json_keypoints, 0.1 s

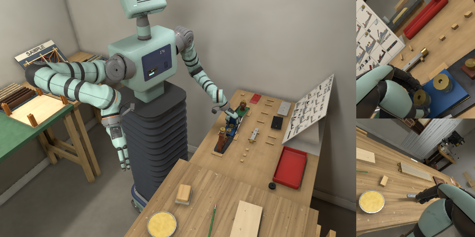R 396 -465 421, 0 0 -100, 87 -50 0, 81, tips 13 -10 103, 18 89 104, 3 90 105. L 345 279 41, 0 -2 -100, -92 -39 1, 23, tips 13 -20 105, 21 -55 105, 5 -55 105. Base. Camera 972 -768 1081, -55 54 -63, 72 69 -5
{"right": {"points": [395.1, -465.9, 540.6, 351.9, -440.5, 420.5, 439.2, -490.5, 420.8], "thumb": [12.6, -10.4, 103.3], "index": [17.8, 89.0, 104.3], "middle": [3.4, 89.6, 105.3]}, "left": {"points": [345.3, 281.4, 160.8, 325.8, 271.0, 40.9, 365.2, 287.5, 40.7], "thumb": [13.3, -20.0, 104.5], "index": [20.6, -55.3, 105.3], "middle": [5.4, -55.3, 105.0]}, "base": [0.0, 0.0, 0.000]}

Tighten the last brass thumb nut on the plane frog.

{"right": {"points": [396.1, -467.6, 539.6, 353.0, -442.1, 419.5, 440.3, -492.1, 419.6]}, "left": {"points": [345.9, 278.7, 160.8, 329.2, 265.8, 40.9, 362.8, 290.5, 40.8], "thumb": [12.9, -20.6, 104.5], "index": [19.6, -54.3, 105.3], "middle": [5.4, -55.3, 106.0]}, "base": [0.1, -0.2, 0.000]}
